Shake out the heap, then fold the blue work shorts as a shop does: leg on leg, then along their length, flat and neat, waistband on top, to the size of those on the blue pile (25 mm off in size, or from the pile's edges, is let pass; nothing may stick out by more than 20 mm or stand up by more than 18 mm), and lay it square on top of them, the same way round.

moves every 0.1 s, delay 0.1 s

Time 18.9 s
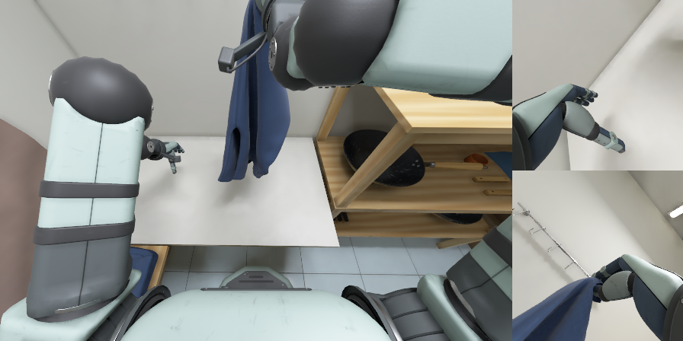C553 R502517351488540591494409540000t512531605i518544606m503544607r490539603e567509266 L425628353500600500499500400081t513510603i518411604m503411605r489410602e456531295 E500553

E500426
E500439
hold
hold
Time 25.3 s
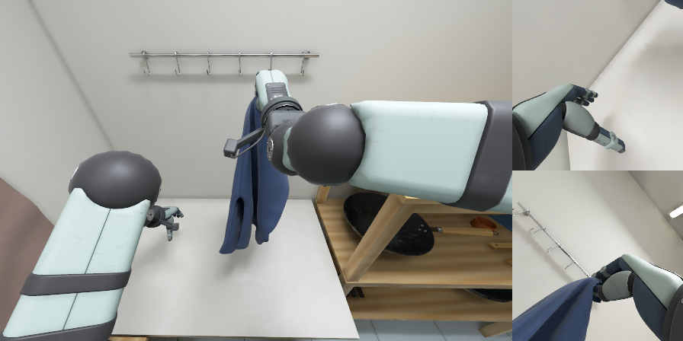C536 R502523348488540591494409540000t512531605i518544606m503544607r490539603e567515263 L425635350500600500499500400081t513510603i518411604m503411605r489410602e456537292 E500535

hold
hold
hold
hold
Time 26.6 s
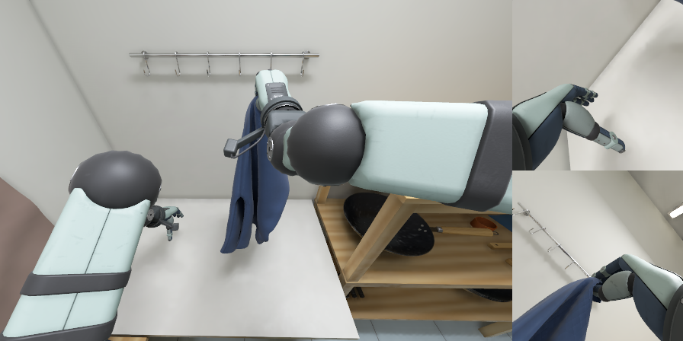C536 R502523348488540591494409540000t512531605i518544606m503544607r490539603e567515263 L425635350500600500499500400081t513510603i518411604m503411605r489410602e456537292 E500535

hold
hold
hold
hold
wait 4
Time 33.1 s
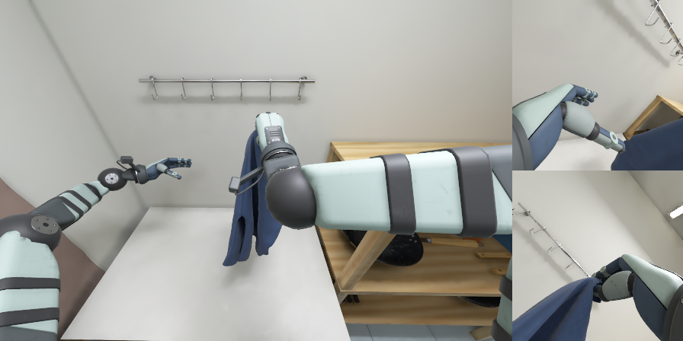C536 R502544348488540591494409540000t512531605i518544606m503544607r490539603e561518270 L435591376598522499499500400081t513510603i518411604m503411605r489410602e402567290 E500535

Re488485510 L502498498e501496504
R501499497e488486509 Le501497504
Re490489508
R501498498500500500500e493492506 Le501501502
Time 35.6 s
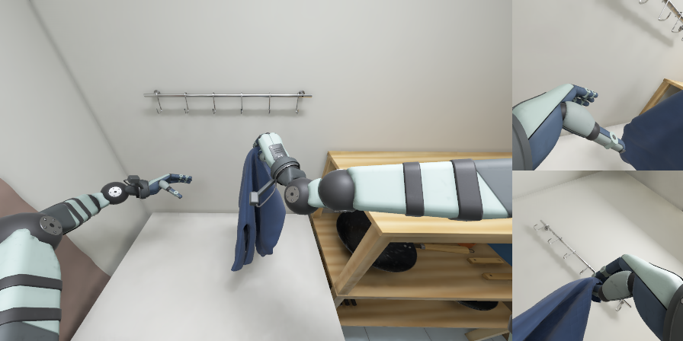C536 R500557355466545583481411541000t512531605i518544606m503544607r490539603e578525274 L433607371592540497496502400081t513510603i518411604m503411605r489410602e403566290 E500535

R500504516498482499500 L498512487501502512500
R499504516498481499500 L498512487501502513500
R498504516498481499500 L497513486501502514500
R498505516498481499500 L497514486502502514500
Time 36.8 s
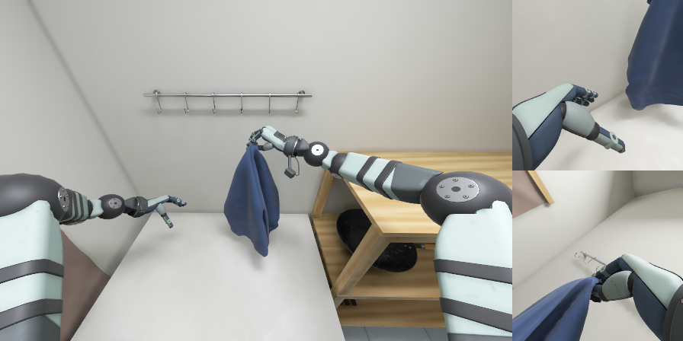C536 R496564375423554535451416522000t512531605i518544606m503544607r490539603e575550295 L426628355552585496487503401081t513510603i518411604m503411605r489410602e419545291 E500535

R499508499499495499500 L497515486502502514500
R498515490499498498500 L497515486502502514500
R497520484499500497500 L497514486501502514500
R496522482499501497500 L497513485501501513500
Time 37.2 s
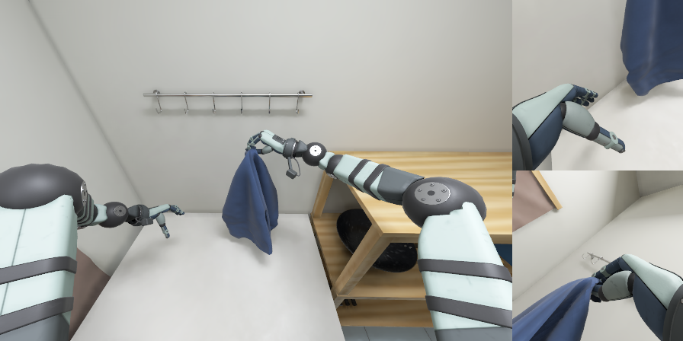C536 R494571373423556531448417521000t513531605i518544606m503544607r490539603e575552296 L423635350534594497483503401081t513510603i518411604m503411605r489410602e427542293 E500535

R496526482498501496500 L497513486501501512500
R495529481498501496500 L497513488501502512500
R495530479498501495500 L498513489501502512500
R494532478497501495500 L498512489501501511500
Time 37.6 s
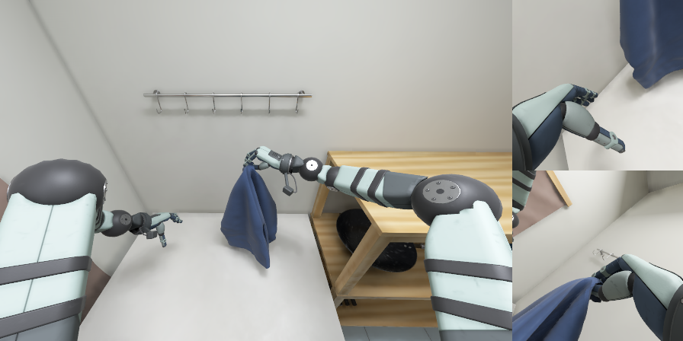C536 R492581367426560530444420524000t512531605i518544606m503544607r490539603e575550295 L422640346519598498481501402081t513510603i518411604m503411605r489410602e433542294 E500535

R494534476497500495500 L498511489501501510500
R493535475498500495500 L498510490501501509500
R493537475498501494500 L498509491501501508500
R493539474497501494500 L498508493501501507500
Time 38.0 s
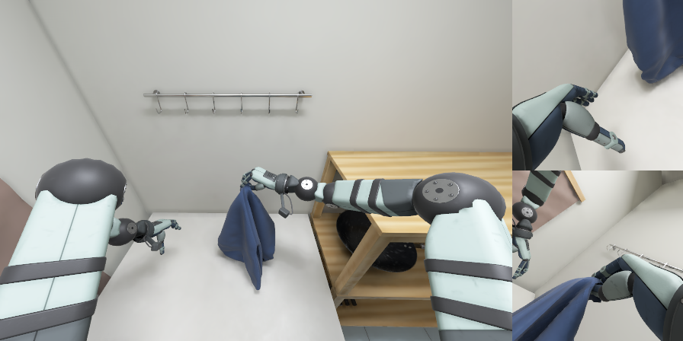C536 R489598356432568529438426527000t512531605i518544606m503544607r490539603e575549295 L420645342504600500479500402081t513510603i518411604m503411605r489410602e440543296 E500535

R492540473497501494500e496509506 L499505495
R492541473497501494500 L500501497
R492541473497501494500
R492542472497500494500
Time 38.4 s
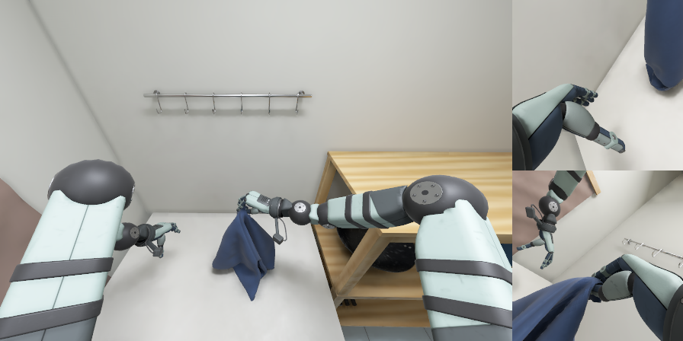C536 R486616346438574527433433531000t512531605i518544606m503544607r490539603e572553297 L420647341500600500479500402081t513510603i518411604m503411605r489410602e441543296 E500535

R492542471497500493500 L500499499500500501500
R492542472497501493500
R492542472497501494500
R492543472497501494500
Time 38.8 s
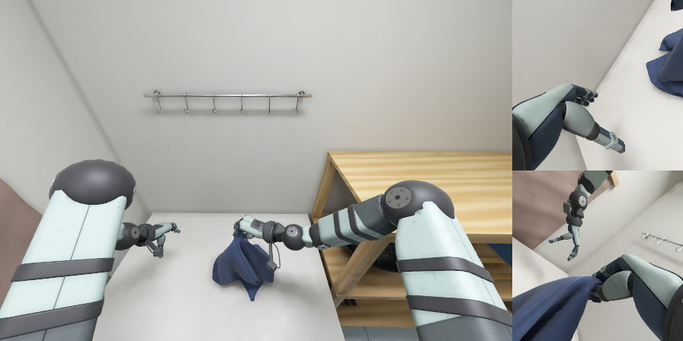C536 R482634334445580524428440535000t512531605i518544606m503544607r490539603e567559301 L420647341500600500479500402081t513510603i518411604m503411605r489410602e442543296 E500535

R492542472498501494500
R492541473498501494500
R492540473497501494500
R493540474497501494500
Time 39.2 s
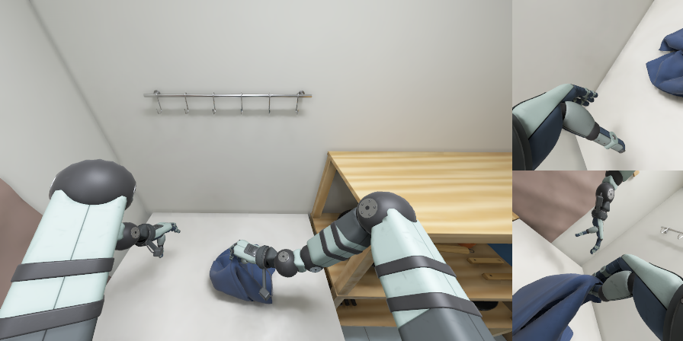C536 R479652324453585522424448538000t512531605i518544606m503543607r490539603e560570305 L420647341500600500479500402081t513510603i518411604m503411605r489410602e442543296 E500535

R493539475498501494500
R493537475498500495500
R493535476498500495500
R494534477498501495500
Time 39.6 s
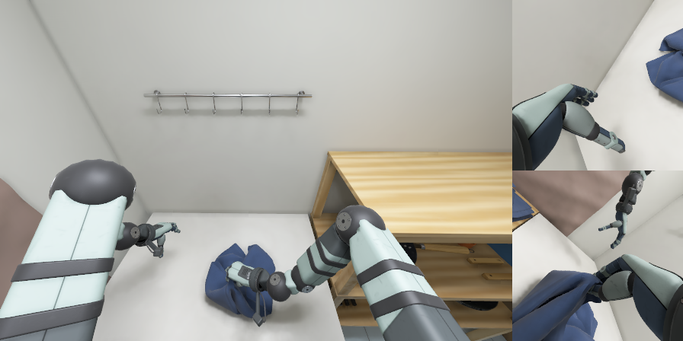C536 R476668314460589519420455540000t512531605i518544606m503543607r490539603e554582306 L420647341500600500479500402081t513510603i518411604m503411605r489410602e442543296 E500535

R494532479498501495500
R495531480498501496500
R495528481498501496500
R496526483498501496500e492523496
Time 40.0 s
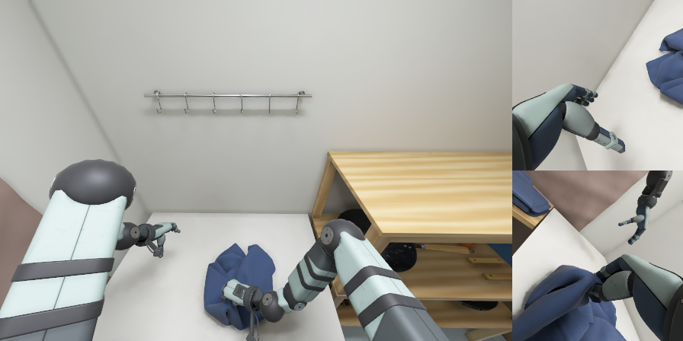C536 R473681306466592517418461543000t512531605i518543606m503543607r490539603e548592305 L420647341500600500479500402081t513510603i518411604m503411605r489410602e442543296 E500535

R496523484499500497500
R497520487499500497500
R498512491
hold
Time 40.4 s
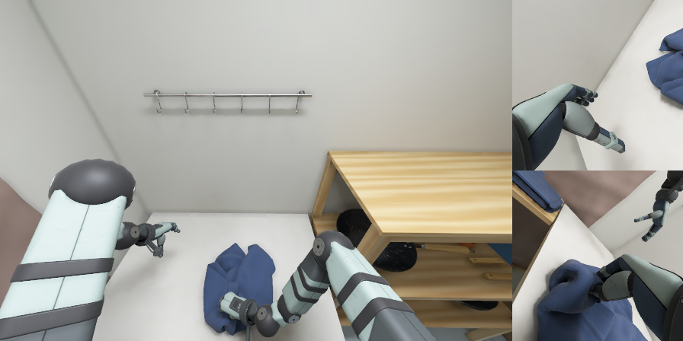C536 R472689301469594516417466544000t512531605i518543606m503543607r490539603e545599303 L420646341500600500479500402081t513510603i518411604m503411605r489410602e442543296 E500535

R501500498
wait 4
R502499500 L500499500
hold
hold
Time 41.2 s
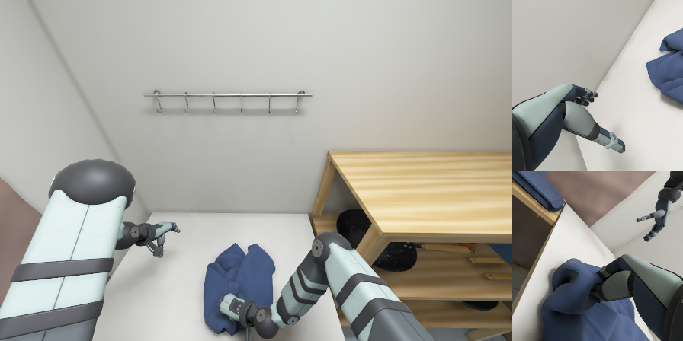C536 R472689301470594516417466544000t512531605i518543606m503543607r490539603e545599303 L420646342500600500479500402081t513510603i518411604m503411605r489410602e442543296 E500535

hold
E500507
E500529
E500557
E500577
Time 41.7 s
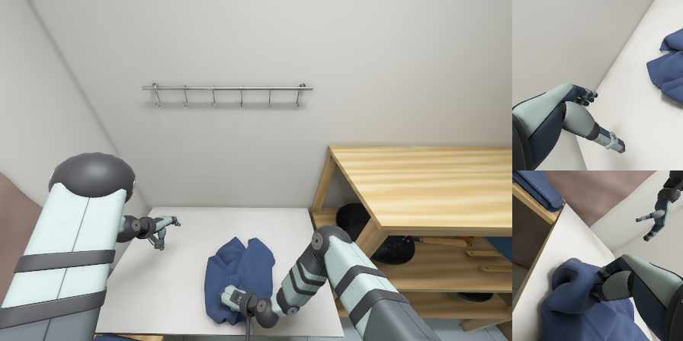C541 R472687301470594516417466544000t512531605i518543606m503543607r490539603e545597304 L419645342500600500479500402081t513510603i518411604m503411605r489410602e442541297 E500541

E500575
E500553
hold
hold
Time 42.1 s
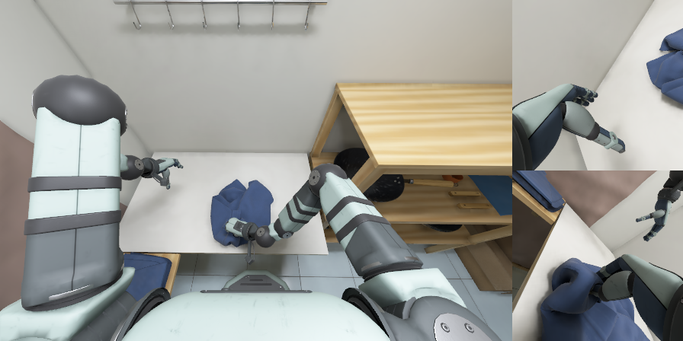C556 R472682304470594516417466544000t512531605i518543606m503543607r490539603e545592307 L419640345500600500479500402081t513510603i518411604m503411605r489410602e442536300 E500555

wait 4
Rt507542473i496473484m502484490
Rt504530484i498484492m501494494r499508501
Rt501500498i500509501m500514499r498521502
Rt500477500i499525500m500523499r498531500
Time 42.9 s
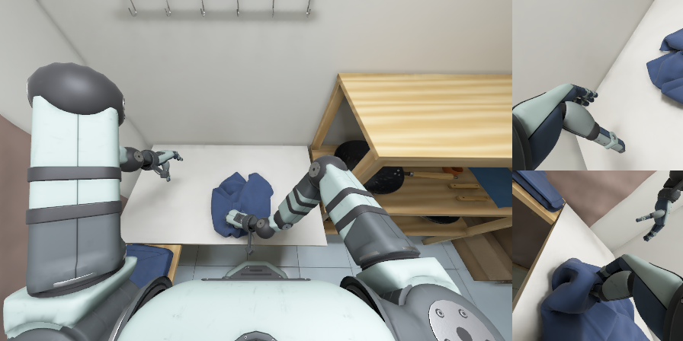C557 R472682305470594516417466544000t513532605i518544606m503544607r489540603e545592307 L419639346500600500479500402081t513510603i518411604m503411605r489410602e442536300 E500556

Rt500471500i499524499m501526499r501522499
Rt500476500i499521498m501517499r502510498
Rt500490499i500509498r502506499
Ri500503500m500502500
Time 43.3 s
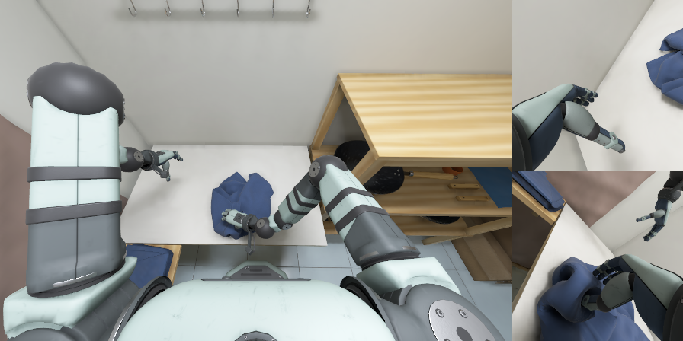C557 R472682305470594516417466544051t513507604i517571605m503572605r489568603e545592307 L419639346500600500479500402081t513510603i518411604m503411605r489410602e442536300 E500556

hold
hold
R501498500r500502500
R503490501500502499500t500497501i500503500m500502500r500503500
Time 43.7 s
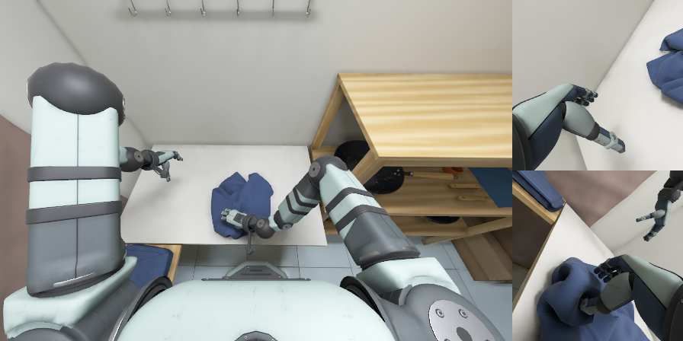C557 R472682305470594516417466544053t513506604i517572606m503573605r490572602e545591307 L419639346500600500479500402081t513510603i518411604m503411605r489410602e442536300 E500556

R506481502499504499500t500499501i500501500m500501500r500501500
R508476503499505498500t500496500i500504500m500504500r500504500
R508476504499505498500t500498500i500502500m500502500r500502500
R508476504499505498500t500495500i500505500m500505500r500505500
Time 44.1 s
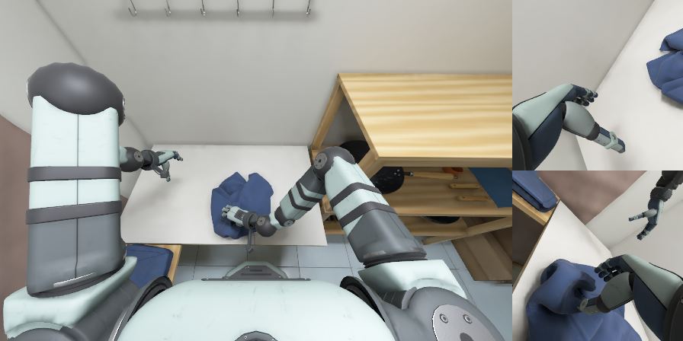C557 R475673306473595516419469549060t513503605i517576606m503576605r490576603e548583309 L419639346500600500479500402081t513510603i518411604m503411605r489410602e442536300 E500556

R509477504499505498500t500498500i500502500m500502500r500502500
R514481504498505498500t500496500i500504500m500505500r500505500
R520486505497506497500m500503500r500503500
R527488506497508497500t500496500i500504500m500504500r500504500
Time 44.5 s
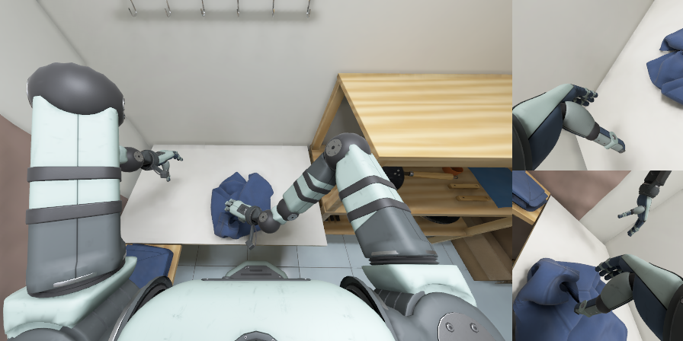C557 R480666308477596515422473556069t512499605i517580606m503580605r490581603e552573310 L419639346500600500479500402081t513510603i518411604m503411605r489410602e442536300 E500556

R532487507496510496500e524479499
R536485508495511496500t500497500i500503500m500503500r500503499e528476497
R537483509495511495500
R539483510495511495500t500497500i500502500m500503500r500503500 L501500499
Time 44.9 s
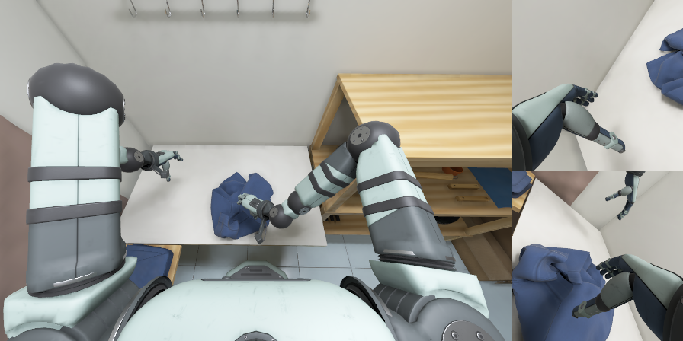C557 R494660312485598512430481569077t512495605i517584606m503583605r490584602e562564308 L419640345500600500479500402081t513510603i518411604m503411605r489410602e442536300 E500556

R539482510495512495500
R540483510495512495500t500497499i500502499m500503500r500503500
R539483509495512495500
R536484508495511495500t500497499i500503499m500503500r500503500
